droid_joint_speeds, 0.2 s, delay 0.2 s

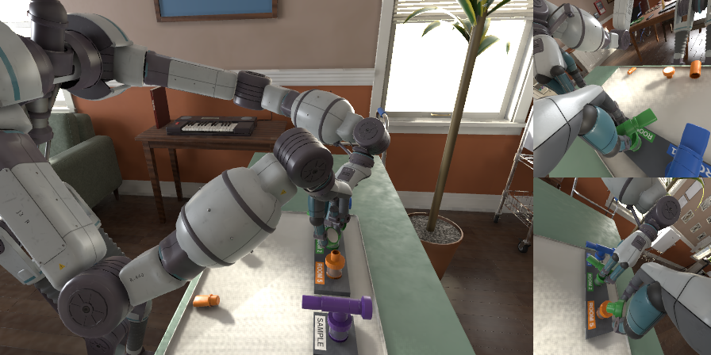R joints 54 15 -15 100 41 -92 -29, 753 -110 167, 7 -5 -100, 58 81 0, 20, tips 21 30 153, 22 85 154, 9 56 79. L joints 96 22 -86 60 116 -82 -90, 770 31 108, -4 2 -100, 55 84 -1, 20, tips 22 -37 153, 30 -77 155, 6 -77 154. Torso joints 485. Base. Camera 702 -713 592, -14 89 -43, 99 14 -3

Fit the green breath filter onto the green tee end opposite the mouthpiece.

[0.46, -0.05, -0.21, -1.25, 0.81, 0.22, 0.18, 0.95, 0.000, 0.000, 0.000, 0.000, 0.000, 0.000, 0.000, 0.000, 0.000, 0.00, 0.00, 0.00, 0.00, 0.00, 0.00, 0.00, 0.96, 0.000, 0.000, 0.000, 0.000, 0.000, 0.000, 0.000, 0.000, 0.000, 0.001, 0.000, 0.000, 0.00]
